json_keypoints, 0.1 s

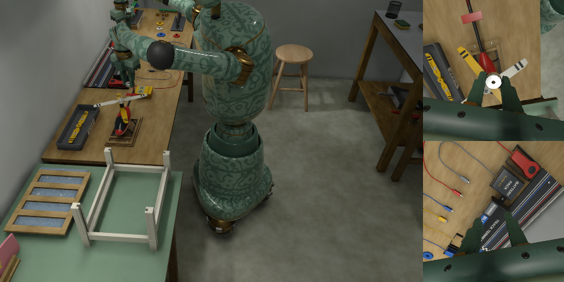R 457 -419 988, 0 0 -100, 87 49 0, 38. L 494 32 969, 0 0 -100, -70 71 1, 26. Base. Camera 550 1365 1768, -23 -73 -65, -96 28 2
{"right": {"points": [456.5, -418.4, 1108.0, 431.7, -432.9, 987.9, 482.3, -404.5, 988.1]}, "left": {"points": [494.6, 31.1, 1088.8, 477.9, 47.9, 969.0, 510.3, 15.3, 968.7]}, "base": [0.0, 0.0, 0.000]}

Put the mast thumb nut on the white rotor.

{"right": {"points": [456.7, -418.4, 1107.9, 431.8, -433.0, 987.8, 482.5, -404.5, 987.9]}, "left": {"points": [526.9, 59.0, 1085.2, 509.5, 70.3, 965.4, 542.9, 48.4, 965.1]}, "base": [-0.2, 0.1, 0.000]}
